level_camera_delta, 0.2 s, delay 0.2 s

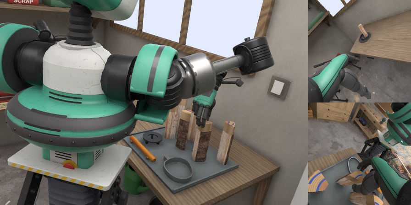R 256 441 923, 2 100 0, -54 1 -84, 50, tips 15 14 124, 24 79 126, 6 79 125, -10 40 66, -21 39 60. L -393 349 1103, 0 100 0, -13 0 -99, 96, tips 15 12 123, 21 -106 124, 4 -106 125, -13 -107 122, -28 -104 102. Base. Camera 643, 4 38 92, 99 -11 0

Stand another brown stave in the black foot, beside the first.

R500508500500500500498t500503500i500497500m500498500r500500500l500500500 L500500500 B500500500
